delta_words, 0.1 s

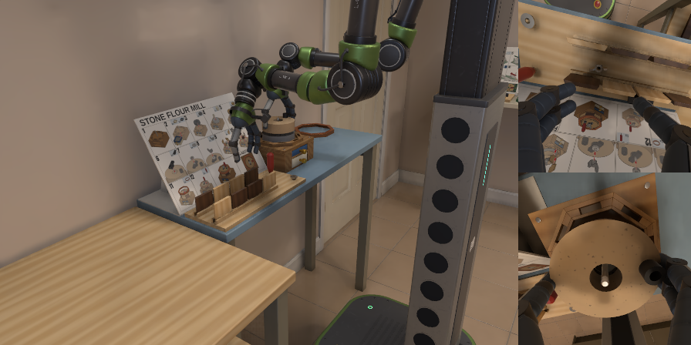R 55 414 1490, 0 100 0, 74 0 67, 111, tips 0 -63 145, 12 65 147, -12 65 147. L -57 426 1196, 0 100 0, -51 0 -86, 68, tips 0 43 145, 12 -42 147, -12 -42 146. Base. Camera 1387, -1 38 92, 100 3 0

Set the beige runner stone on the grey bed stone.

R left 2 down 2 tipaway 0 close 15t500543499i500464501m500464501 L right 0 open 1t500500500i500500500m500500500 B500500500
